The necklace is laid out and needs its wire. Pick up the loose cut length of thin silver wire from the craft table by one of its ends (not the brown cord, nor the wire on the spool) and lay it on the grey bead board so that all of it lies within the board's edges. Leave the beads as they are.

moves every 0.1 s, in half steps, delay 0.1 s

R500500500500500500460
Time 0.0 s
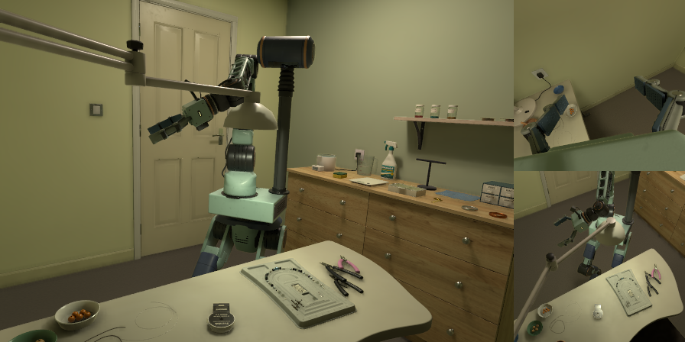C510 R424521486417550475468493594138e488456586

R497504497500500497460
R494510494500500494460
R488520486500500489460
R483534478498500482460
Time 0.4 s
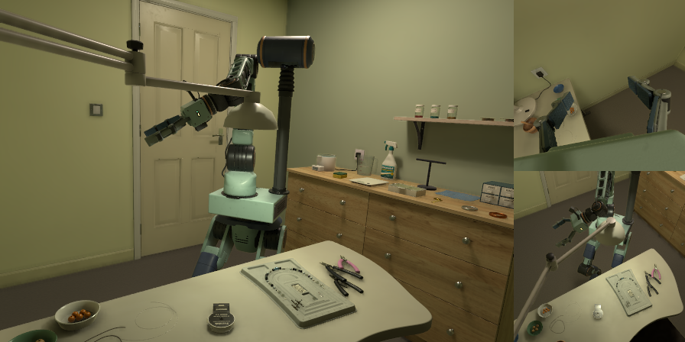C510 R424523485419553475468494594112e488456585

R477550469497498475460
R474566461494498469460
R500500500500500500468
hold
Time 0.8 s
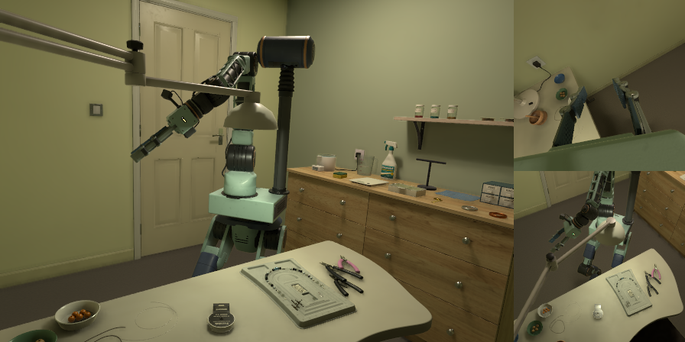C510 R419534479429566475467501595054e486455577

hold
hold
hold
hold
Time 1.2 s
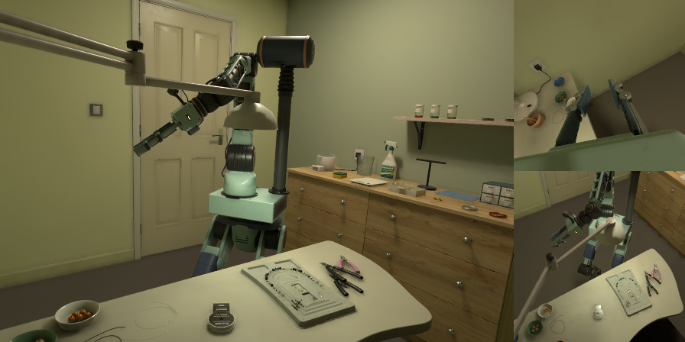C510 R421529481425561475467498594044e487455580

R500502500
R497510503501502496500
R495522509504502490500
R492534514507504484500
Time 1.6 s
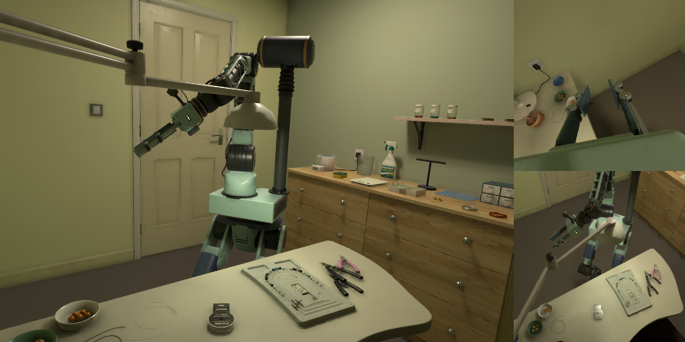C510 R420531482427564476468498595044e487455579

R492544520508506480500e488500489
R491554521507506476500e484500488
R492560523506506470500e485500483
R493562524506506467500e488500480
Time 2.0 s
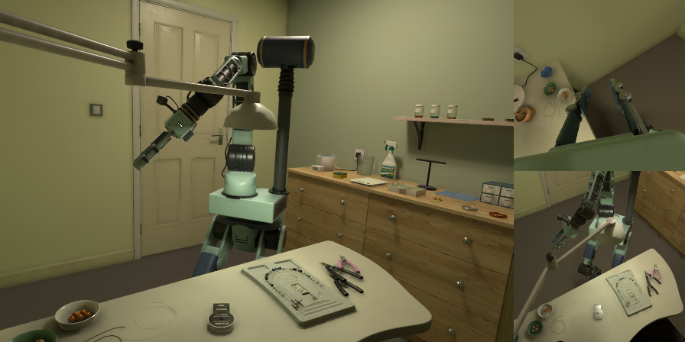C510 R418543487439577484472498596044e484455576

R495558520504506467500e488500478
R492552517499508469500e488500478
R490544513495508470500e491500478
R487534507491508475500e495500479
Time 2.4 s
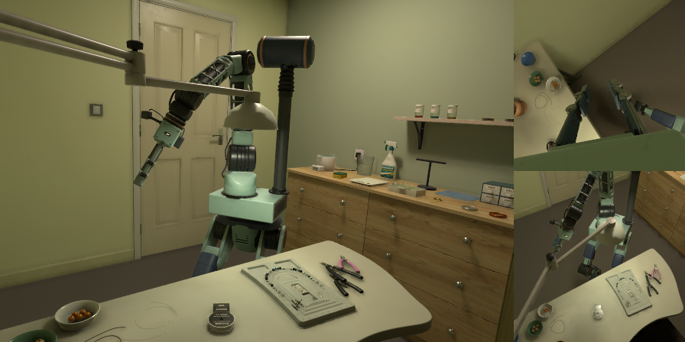C510 R417554490458590487477504597044e482455571

R483526503488508478500e497500477
R477516500487508482500e498502479
R472508498487510488500
R470500499486510492500
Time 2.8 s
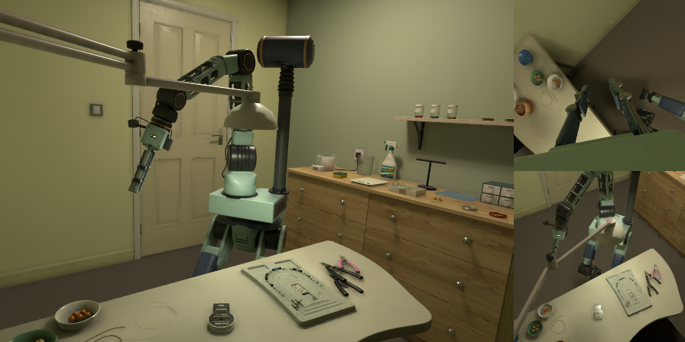C510 R413558490469593482484514598044e482455567

R472496498486508495500
R473494499489506497500
R477494498492504500500e505500489
R484496499
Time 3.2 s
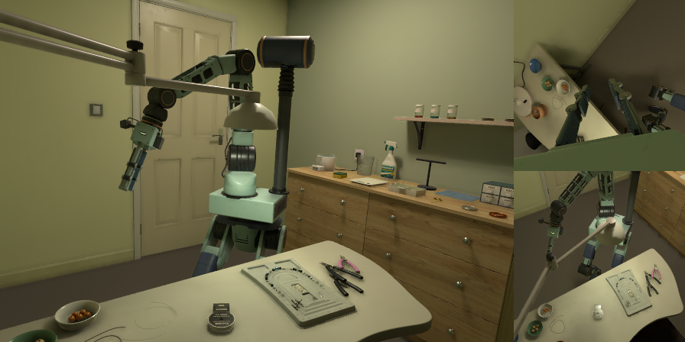C510 R406558490472593475490523597044e482455565

R491496497496502502500
hold
hold
hold
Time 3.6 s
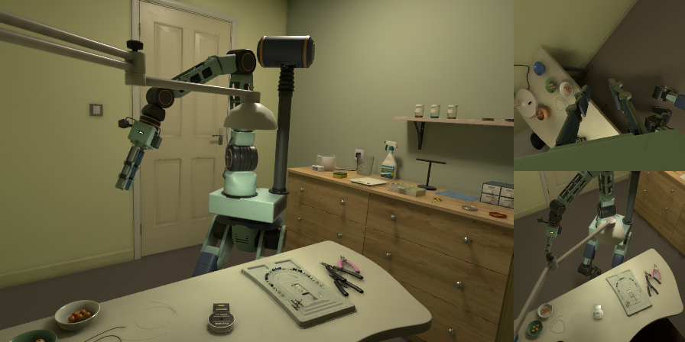C510 R405557490471592473491526596044e482455564

hold
hold
R501498496501500501500
R501498490503498503500
R504500484504498504500
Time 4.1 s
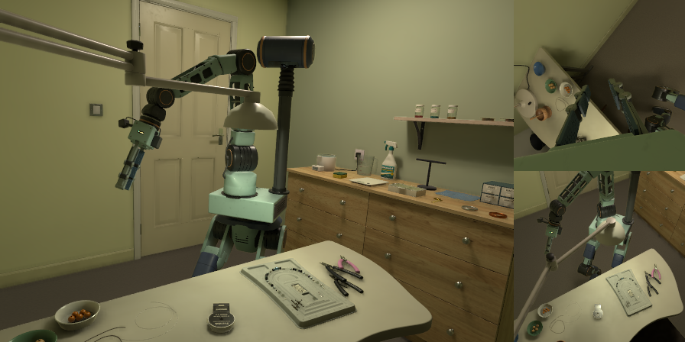C510 R405557489470592474490525596044e483455563

R504502479506498506500e508504477
R506504473506498506500e506504473
R508506469507498507500e508506466
R511512463509498505500e505508460
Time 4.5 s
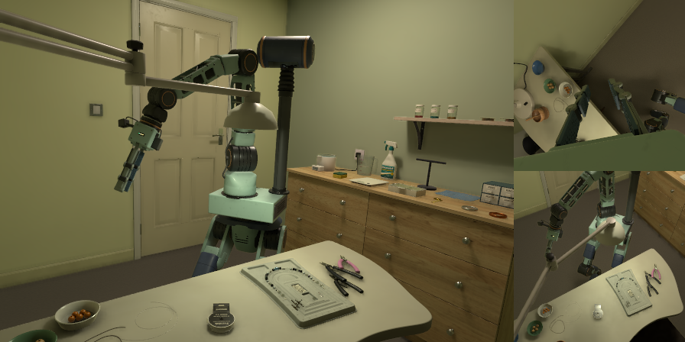C510 R407557483467592477488520597044e485456557

R513520460509498505500e502510455
R515528456509496505500e499512452
R522536451510496504500e493514449
R524544451510496501500e488516449
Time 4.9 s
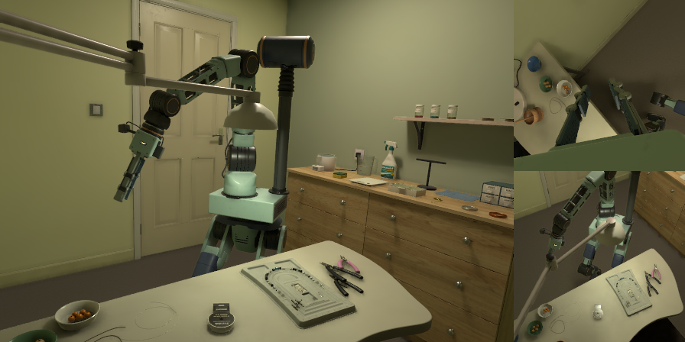C510 R410562475464592483485513598044e485458549

R527554451508496500500e483520448
R531560450508496497500e475522448
R536566451506496494500e469524451
R539568454504498490500e465524455
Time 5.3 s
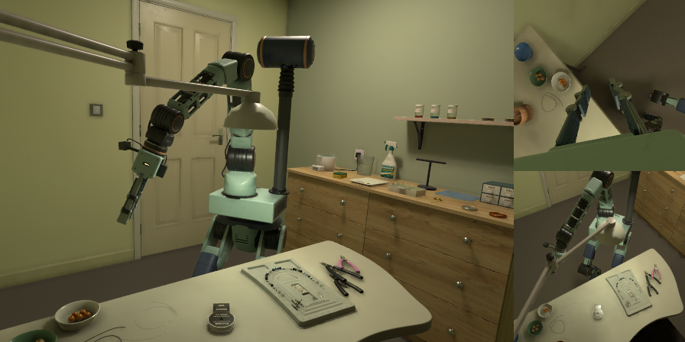C510 R417577463466593489483505598044e480464534

R546568455503498489500e459526458
R547566457501498487500e454528464
R549562458500500486500e451528470
R549554461498500484500e451526476
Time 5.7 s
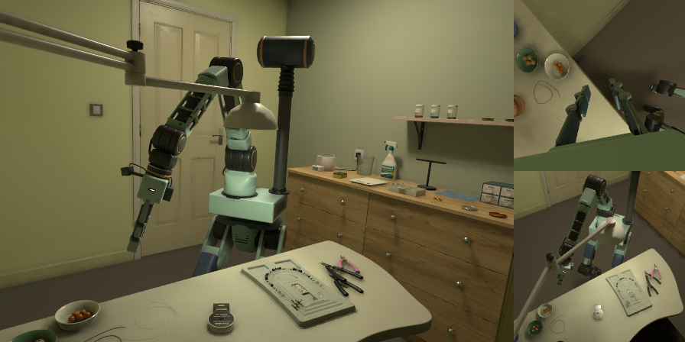C510 R428591454474596491483504598044e471470525

R549548461494502483500e450526483
R545536465494502483500e453524488
R542528468495502485500e456522491
R536520468494504486500e459520494
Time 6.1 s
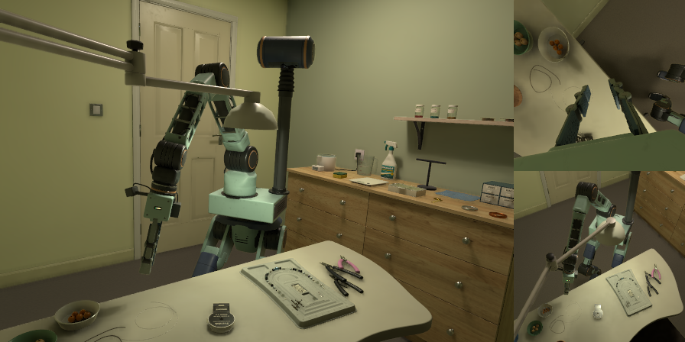C510 R438600446486598489485509599044e461476521

R531516474493504487500e463518498
R526510478494502489500e470514502
R519506483494502492500e476510502
R512502487496502493500e483506500
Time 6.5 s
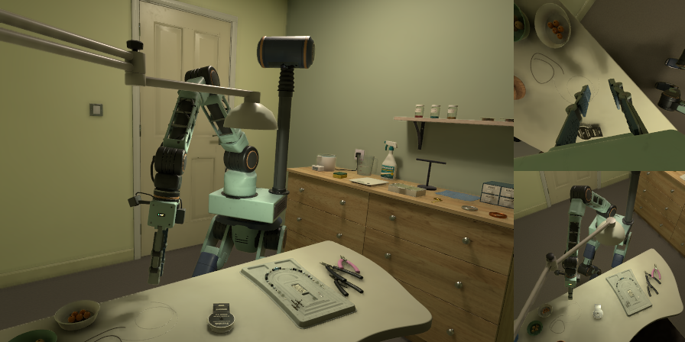C510 R444602441493599485489514598044e454479521

R506500494e490504502
hold
hold
hold
R499506499503502497468
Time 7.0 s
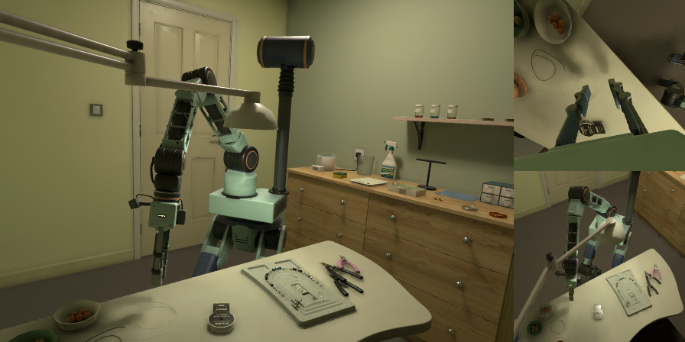C510 R445602440495599485489515598044e453480521

R496514499507504496500
R490526496513506495500
R489536495517508494500
R489544495517508494500
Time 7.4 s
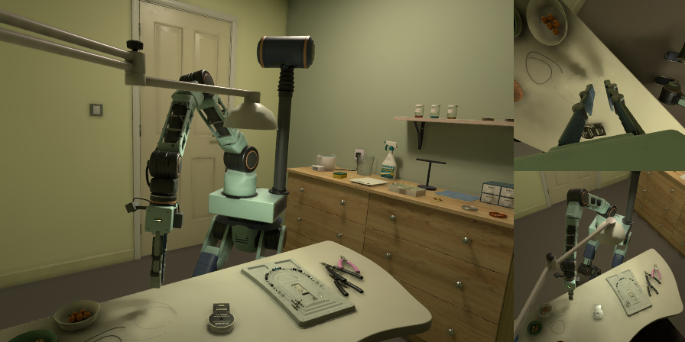C510 R443606440497600492493508599013e450486515

R490544496513506495500
R494536497507504498500
R499526499
R500518500
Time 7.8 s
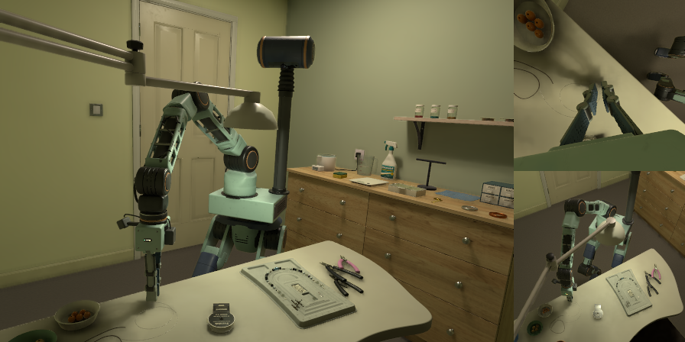C510 R442615439500600501497499600012e448494509

R500514500
R500510500
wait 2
R500514500
R500518500500500500494
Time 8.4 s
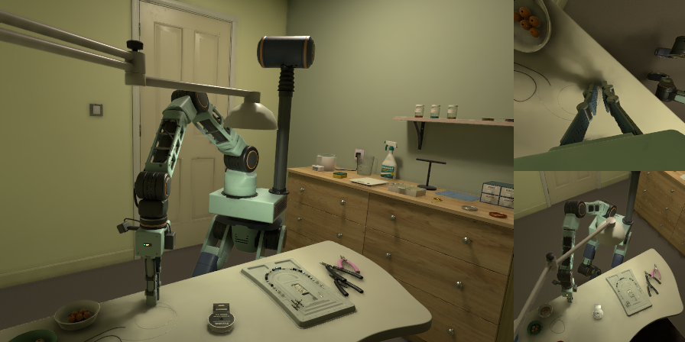C510 R442616439500600500498500600012e448494509

R500520500500500500494
R500520500500500500494
hold
R500516497499500501495
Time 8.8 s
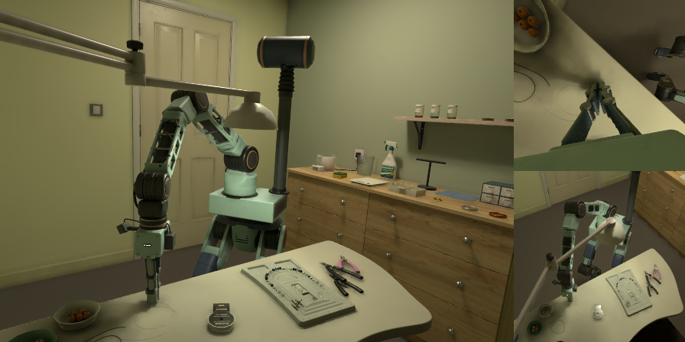C510 R442617439500600501497499600002e448495509

hold
hold
R500510497
R500502497
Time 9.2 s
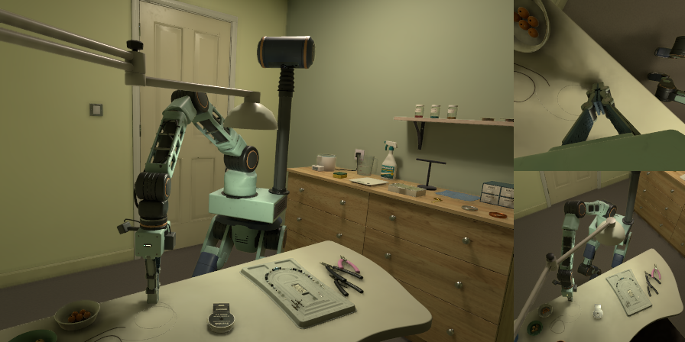C510 R442617439500600500497500600000e448495509

R501486499497500500500
R500468500
R499456501494500503500
R501460501494500503500
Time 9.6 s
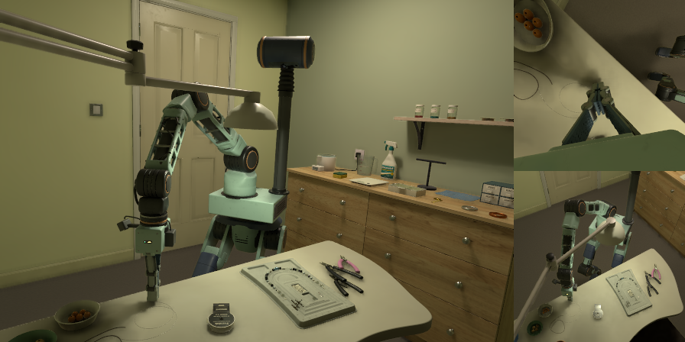C510 R441612439500600499497501600000e449490512

R501470501496500502500
R500484500496500502500
R500494500
hold
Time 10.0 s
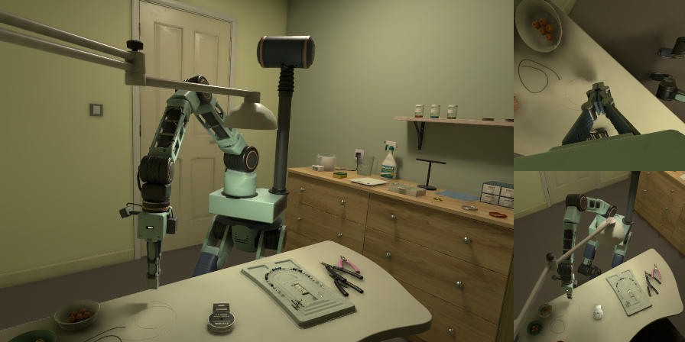C510 R442607439498600495497505600000e450487515

hold
R507502498501500499515
R517506497
R530512492504500498500
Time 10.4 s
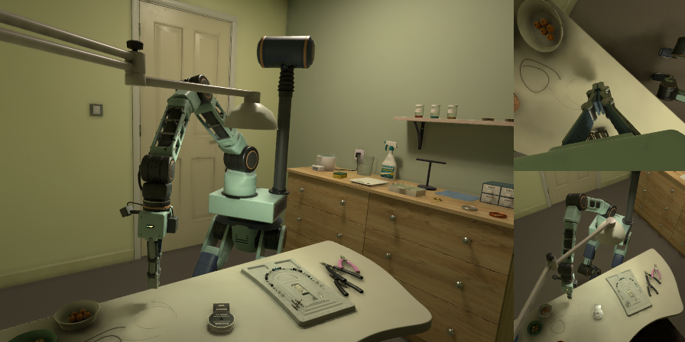C510 R443607439499600495497505600005e450487514

R539516491506500500500
R545526488504500498500
R542532491506500497500
R527532492
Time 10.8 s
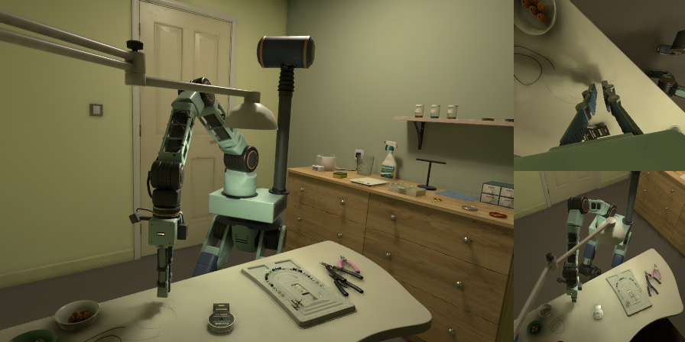C510 R451612437499600499497501600015e454491509

R513528495
R506522500
R500518503
R495512509
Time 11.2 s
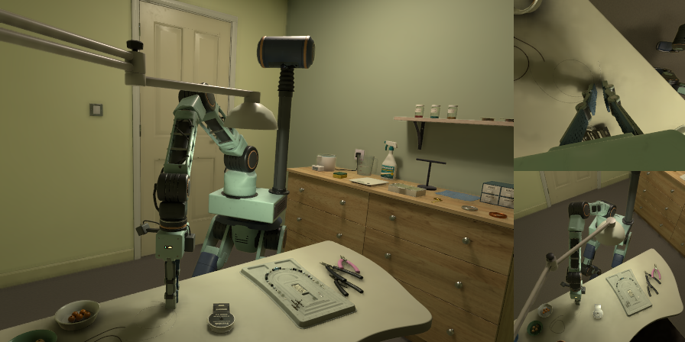C510 R454616436500600500497500600015e454493507

R489512517
R479512527
R471512536
R468512542
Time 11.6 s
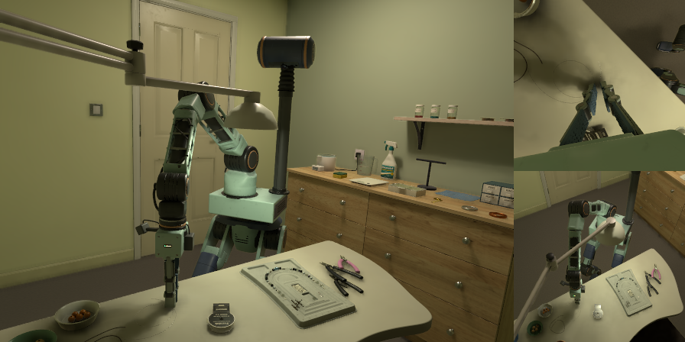C510 R452616439500600499497501600014e452491510

R467512543
R470512543
R468512542
R467512543
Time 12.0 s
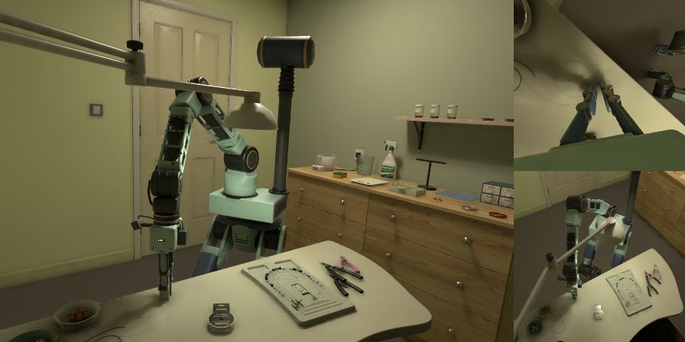C510 R447616446500600498497502600014e450488513

R466512545
R474512536
R479510527
R485504519
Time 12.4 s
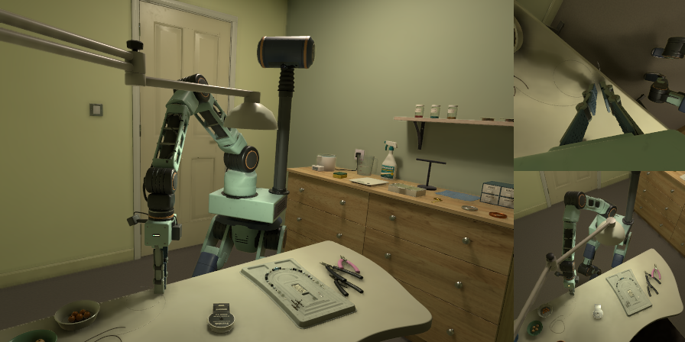C510 R442616453500600498497502600014e447485518

R488494513499500501507
R486480512487500502500
R479472516475500501521
R471474522463500498500
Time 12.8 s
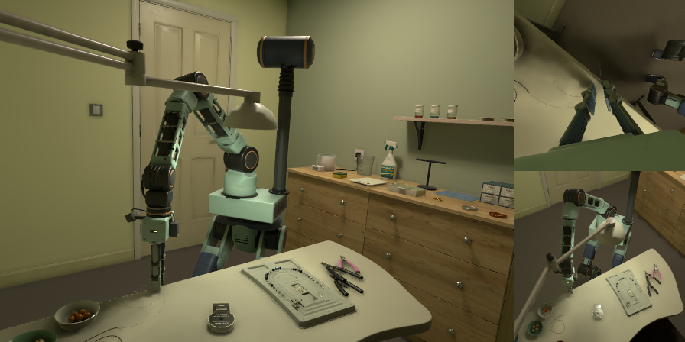C510 R439614456500600492497508600026e446480526

R464482526456500497500
R465490525458498498500
R471496519465500499500
R480500512476500499500
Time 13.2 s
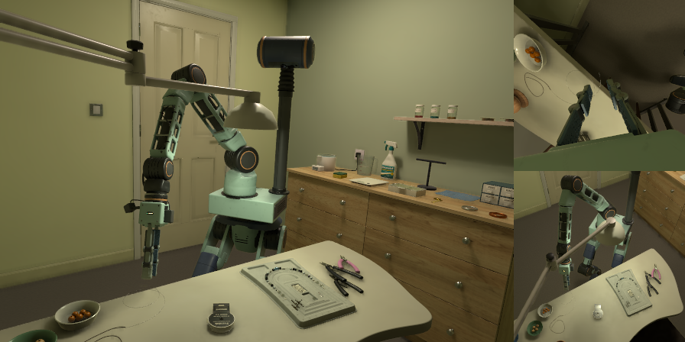C510 R431610461502592462497538592036e437476543

R487500507484500499500
hold
hold
hold
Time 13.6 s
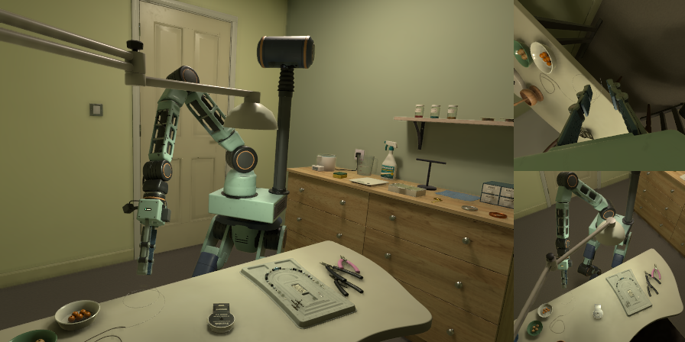C510 R429610463502588453498547588036e433477547

hold
R499508499500502500478
R497520494500504503500
R494534489500506503500
